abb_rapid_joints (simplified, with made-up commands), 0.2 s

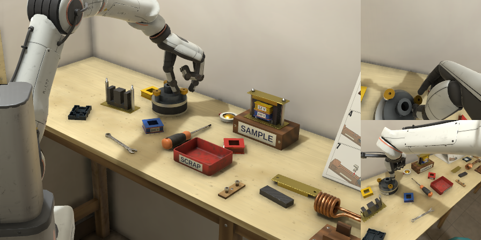R joints 29 29 81 -51 56 51, 644 -422 86, 1 0 -100, 24 -97 0, 14, tips 22 42 177, 22 93 178, 8 61 105, -14 57 94, -30 56 85. Torso joints 371. Base. Camera -1066 -263 799, 90 -8 -43, -8 -100 1
MoveAbsJ [29.3,29.1,80.9,-50.8,56.3,51.4], v10, fine, tool0;
g_MoveTo 13.8;
Set_thumb [21.5,41.9,176.9];
Set_index [21.9,92.5,178.0];
Set_middle [8.5,61.5,105.4];
Set_ring [-14.2,57.3,93.6];
Set_little [-30.0,55.5,84.8];
Set_torso [370.8];
Set_base [0.0,0.0,0.0];

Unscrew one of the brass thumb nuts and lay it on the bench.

MoveAbsJ [29.4,28.9,81.2,-50.4,55.8,50.9], v10, fine, tool0;
g_MoveTo 8.4;
Set_thumb [21.5,46.7,176.9];
Set_index [22.6,88.5,177.9];
Set_middle [8.7,61.5,104.9];
Set_ring [-14.3,57.3,93.4];
Set_little [-29.7,55.8,84.3];
